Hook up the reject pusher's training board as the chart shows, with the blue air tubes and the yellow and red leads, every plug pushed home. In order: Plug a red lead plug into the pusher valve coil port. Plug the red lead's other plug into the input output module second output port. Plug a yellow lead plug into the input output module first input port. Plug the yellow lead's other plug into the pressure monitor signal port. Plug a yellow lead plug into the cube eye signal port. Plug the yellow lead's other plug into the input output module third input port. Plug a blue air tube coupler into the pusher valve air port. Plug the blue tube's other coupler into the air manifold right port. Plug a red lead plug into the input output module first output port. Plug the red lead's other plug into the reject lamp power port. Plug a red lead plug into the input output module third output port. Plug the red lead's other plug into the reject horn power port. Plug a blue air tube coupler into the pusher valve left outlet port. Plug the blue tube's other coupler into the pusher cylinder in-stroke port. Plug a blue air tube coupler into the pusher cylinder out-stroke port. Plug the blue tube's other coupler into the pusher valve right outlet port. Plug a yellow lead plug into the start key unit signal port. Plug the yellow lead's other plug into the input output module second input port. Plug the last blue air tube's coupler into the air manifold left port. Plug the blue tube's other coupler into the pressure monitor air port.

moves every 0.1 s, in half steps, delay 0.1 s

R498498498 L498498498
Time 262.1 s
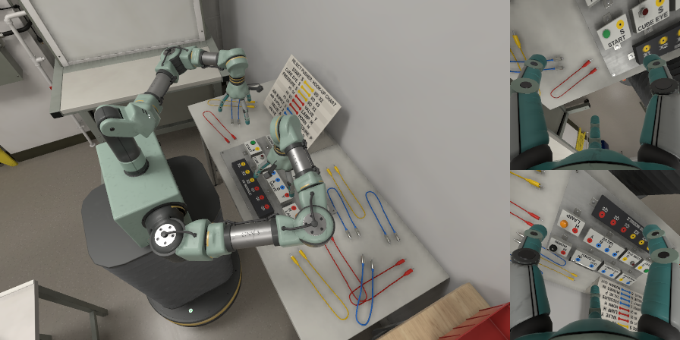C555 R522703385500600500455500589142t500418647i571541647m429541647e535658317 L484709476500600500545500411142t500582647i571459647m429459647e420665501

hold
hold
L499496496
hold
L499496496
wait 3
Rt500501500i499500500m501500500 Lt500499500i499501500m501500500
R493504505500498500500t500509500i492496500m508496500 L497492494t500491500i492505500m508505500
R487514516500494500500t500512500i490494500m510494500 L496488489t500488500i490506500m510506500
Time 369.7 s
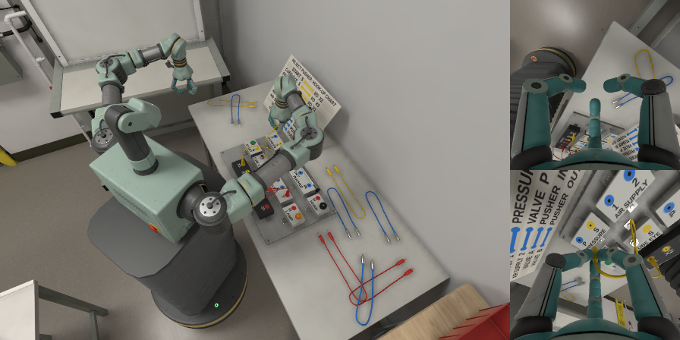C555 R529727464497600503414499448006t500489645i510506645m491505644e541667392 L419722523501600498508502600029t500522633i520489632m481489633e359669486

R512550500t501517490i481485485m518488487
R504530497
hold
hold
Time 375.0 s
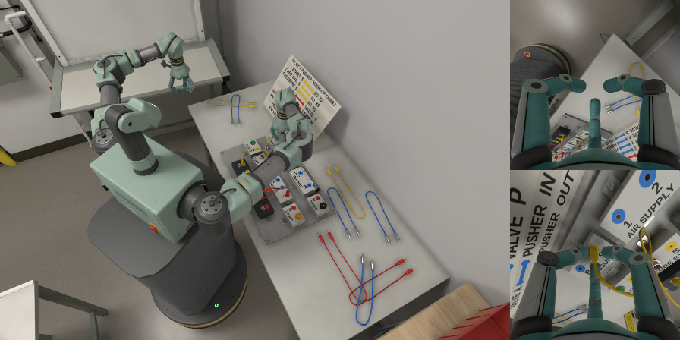C555 R532747465500600495412498453025t500479646i517511646m483510646e537678398 L416721526500600500498500600029t500522633i520489632m481489633e358669485

Ri502500501m498501501
hold
R501492496
R499476496
R499456496t500500501
R499428496
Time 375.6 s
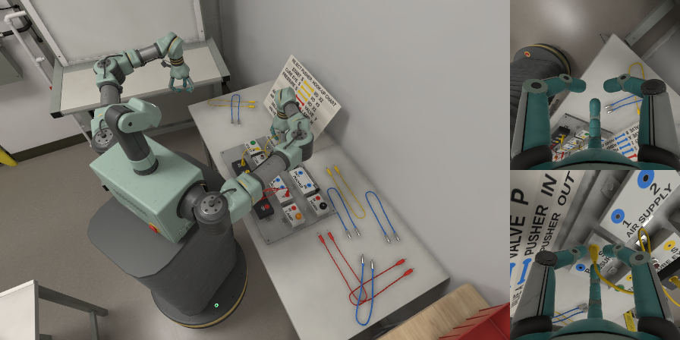C555 R532745465500600495412498453029t500478646i519511647m481511647e537677398 L416721526500600500498500600029t500522633i520489632m481489633e358669485

R497402496 L499494496502498500500
R487380498 L498482498502492500500
R467372497 L494470501502480500500
R429388498502500500500 L489468508500460500500
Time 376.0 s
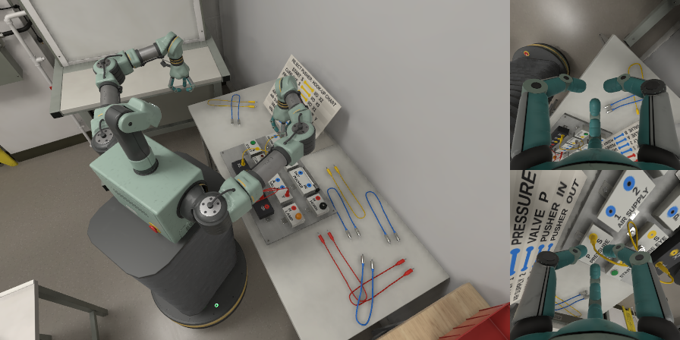C555 R531730466500600496412498453029t500478647i519511647m481511647e537668397 L416720526500600500496500600029t500522633i520489632m481489633e357668485

R394416498 L482474515500438500500
R366450499504500501500 L479490520500422500500
R354474499504500501500 L475502522500416500500
R358492498504500501500 L475516520500416500500
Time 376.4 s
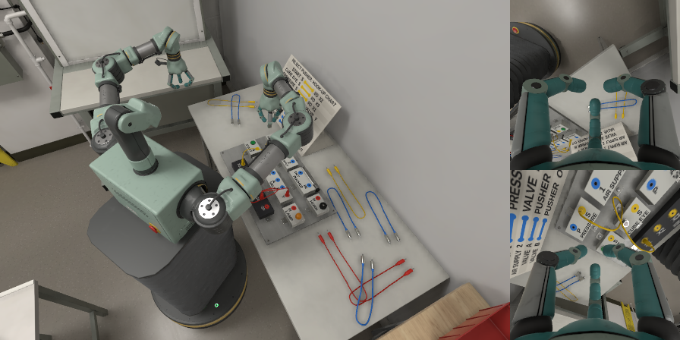C555 R514716466500600497412499453029t500478647i519511647m481511647e534658399 L413717529501600500462500592029t500522633i520489632m481489633e357667485

R368500498 L477520520500422502500
R390506496504500501500 L482524515500434502500
R410506497 L486524513500448500500
R440506496 L491524508500464500500
